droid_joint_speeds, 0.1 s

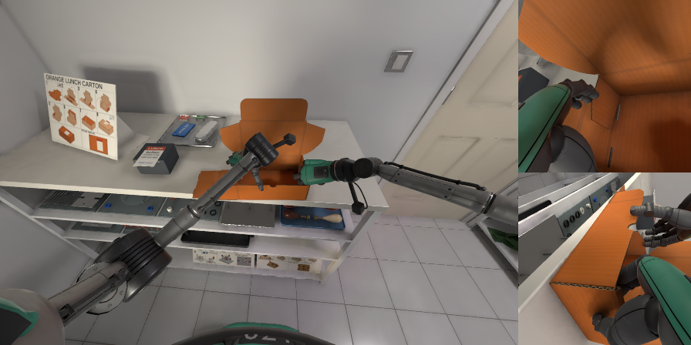R joints 66 53 -86 95 97 -25 -83, 546 -128 954, 64 7 -77, -10 100 0, 3, tips 15 38 122, 22 56 124, 6 56 123, -10 43 56, -22 41 51. L joints 38 7 -44 90 -8 -100 73, 537 65 974, 6 -2 -100, -81 -59 -4, 96, tips 16 24 116, 20 -117 117, 5 -119 118, -13 -119 115, -28 -116 94. Torso joints 365. Base. Head 3 43. Camera 89 5 1427, 71 4 -70, 6 -100 0

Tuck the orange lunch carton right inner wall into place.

[-0.02, -0.01, 0.00, -0.02, 0.00, 0.01, -0.01, 1.00, 0.000, 0.000, 0.000, 0.000, 0.000, 0.000, 0.000, 0.000, 0.000, 0.000, 0.000, 0.000, 0.000, 0.000, 0.000, 0.00, 0.00, 0.00, 0.00, 0.00, 0.00, 0.00, 0.00, -0.010, -0.001, 0.000, 0.000, 0.000, 0.000, 0.000, 0.000, 0.000, 0.000, 0.000, 0.000, 0.000, 0.000, 0.000, 0.000, 0.000, 0.000, 0.00, 0.00, 0.00]
